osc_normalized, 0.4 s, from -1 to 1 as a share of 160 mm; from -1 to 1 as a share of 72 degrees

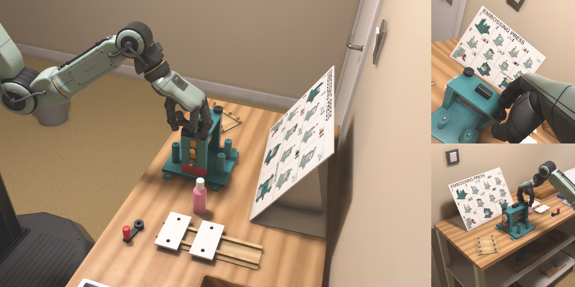R 633 126 166, -1 0 -100, 100 2 -1, 46, tips 20 24 148, 31 89 150, 8 89 150, -13 49 79. Camera 938 -666 774, -22 76 -61, 95 31 5

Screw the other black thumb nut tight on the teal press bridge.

[0.002, -0.005, 0.007, -0.005, -0.005, 0.147, 0.29, -0.002, 0.016, 0.000, 0.000, -0.009, 0.000, 0.001, -0.012, 0.000, 0.000, 0.000, 0.000]
